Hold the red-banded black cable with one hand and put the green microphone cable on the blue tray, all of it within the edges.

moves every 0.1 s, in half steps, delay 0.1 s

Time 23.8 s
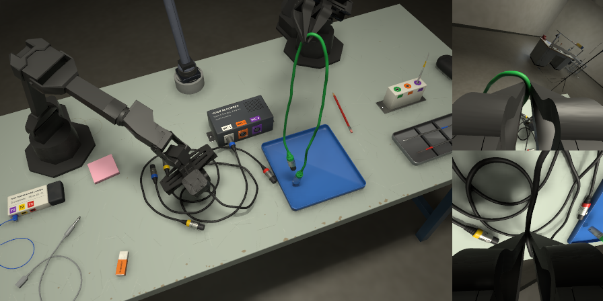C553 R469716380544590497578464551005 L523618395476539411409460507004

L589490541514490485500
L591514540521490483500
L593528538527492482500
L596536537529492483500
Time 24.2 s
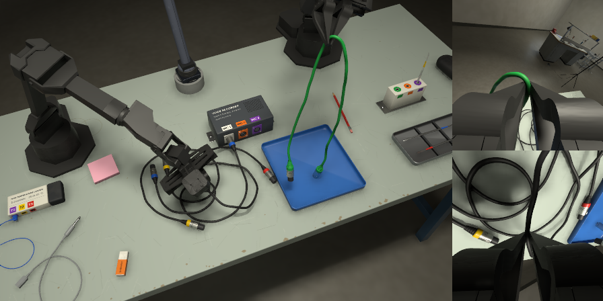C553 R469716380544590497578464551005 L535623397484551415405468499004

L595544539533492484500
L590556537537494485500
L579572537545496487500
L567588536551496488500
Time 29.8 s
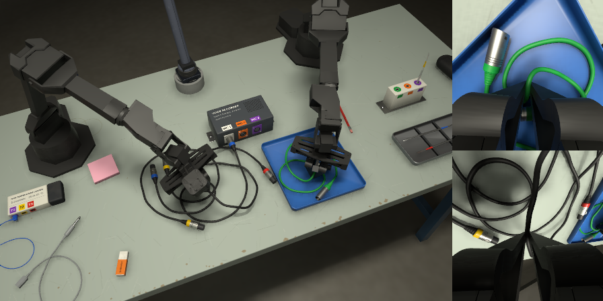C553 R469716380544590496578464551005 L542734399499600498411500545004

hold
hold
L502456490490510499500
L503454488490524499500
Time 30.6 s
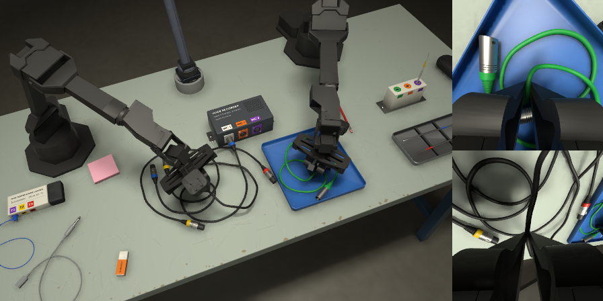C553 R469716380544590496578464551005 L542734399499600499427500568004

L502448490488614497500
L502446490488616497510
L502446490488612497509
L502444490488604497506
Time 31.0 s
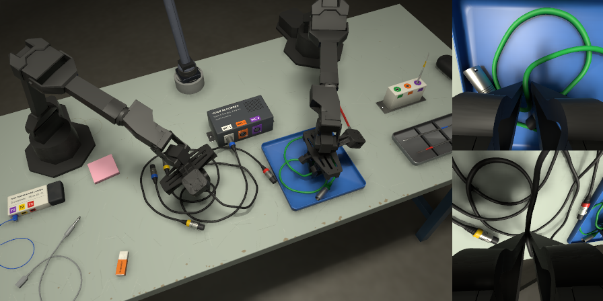C553 R469716380544590496578464551005 L542734399499600499482501598013

L502440490488588497500
L502434490490570499515
R504468493493500496500 L502426490490550499500
R504476491492500500500 L501416488489536501514
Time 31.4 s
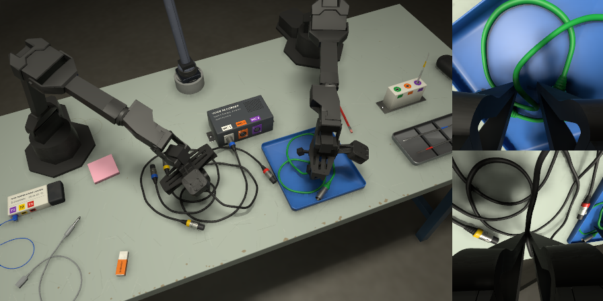C553 R469716380544590496578464551005 L542734400499600499530501595028

R502492484487500509500 L500398485485524500500
R503512480485498519500 L499380487485516502500
R503536474480498530500 L499360489
R501552471478498536500 L500346492
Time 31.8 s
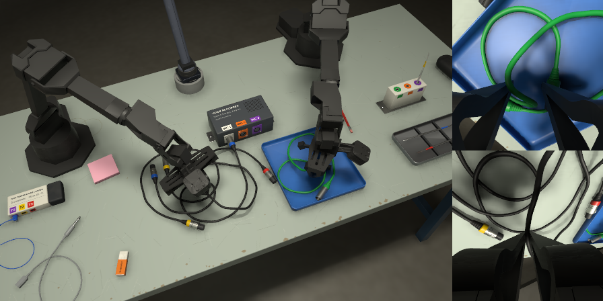C553 R468718377538592491580472553005 L542729400499600500543500590038

R501554473479498534500 L501334502
R502552476482498530500 L505326514483500502500
R505546481486498523500 L506320526
R505538487490500514500 L506322533
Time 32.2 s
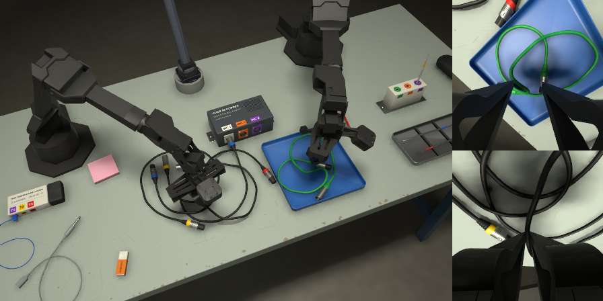C553 R467728374520597483583493555005 L542714401499600500544501590038

R508526492 L507342531
R509512496496500501500 L506368526
R511500497 L504398516
hold
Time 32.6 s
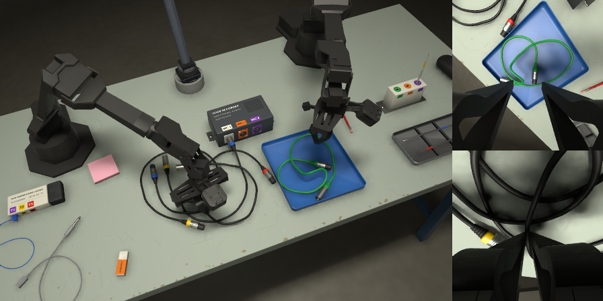C553 R466734373513597481584499555005 L543699406499600498544502590038

hold
hold
R511486497497500495510
R511486497497500495509
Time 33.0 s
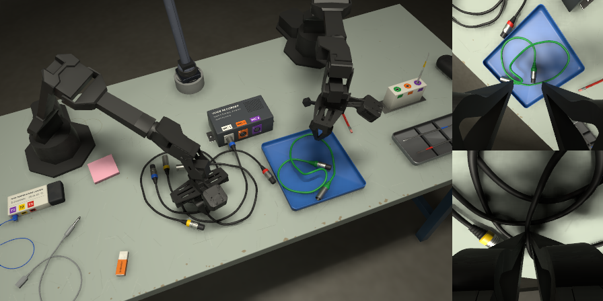C553 R466735373513597480584500555006 L543698407499600498544502590038

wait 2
R511486499
R511484499
R511482499497498495509
R508476500
R508466502497498495507
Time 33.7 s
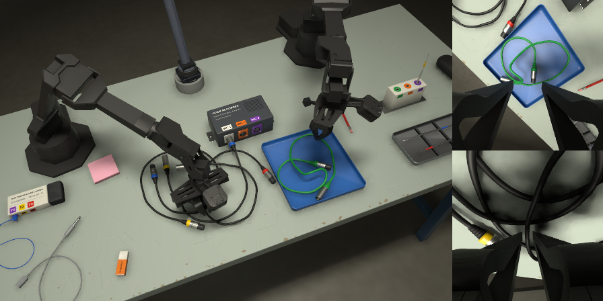C553 R466735373513597480584500555018 L543698407499600498544502590038

R505450505
R500428508
R497402514497500495500
R491376518496500493504
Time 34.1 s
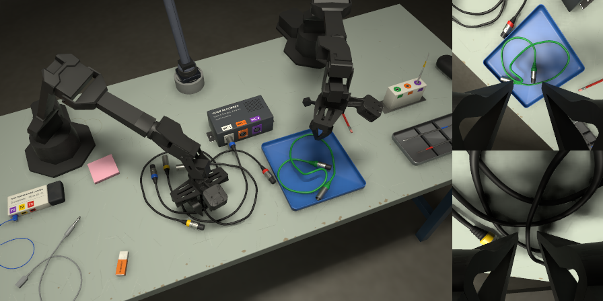C553 R466734373512597481584501555025 L543698406499600498544502590038

R482360522496500491500
R469352525497500489505
R454348525
R446348525496498491504
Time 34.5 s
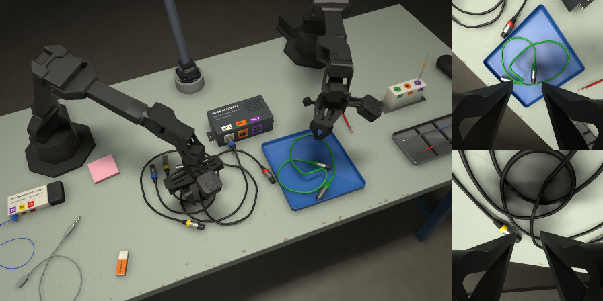C553 R463722376511597481584501555034 L543698406499600498544502590038

R442350526
R442358524
R449380520
R461404515
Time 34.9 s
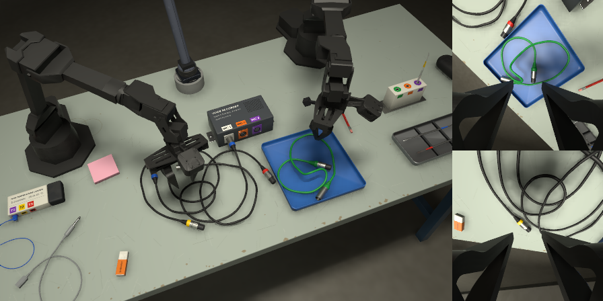C553 R454704380512597481583500555038 L543697406499600498544502590038

R473430508
hold
R489460501
hold
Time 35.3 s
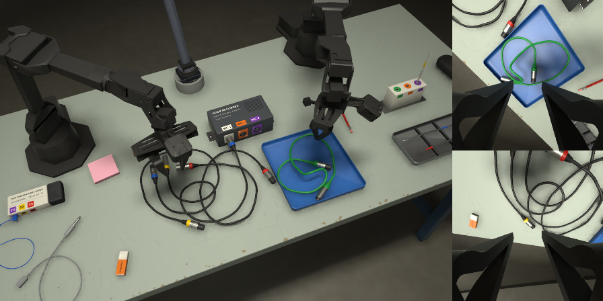C553 R450696381513597481583500555038 L543697406499600498544502590038

hold
hold
hold
hold
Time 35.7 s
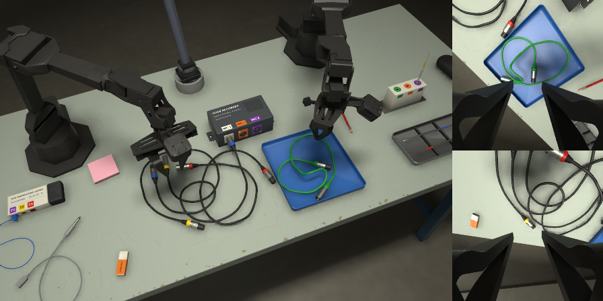C553 R450696381513597481583500555038 L543697406499600498544502590038

hold
hold
hold
hold
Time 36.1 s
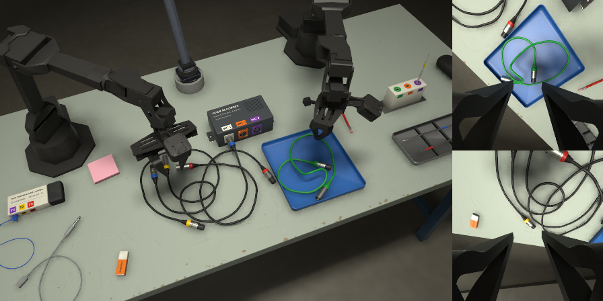C553 R450696381513597481583500555038 L543697406499600498544502590038

done
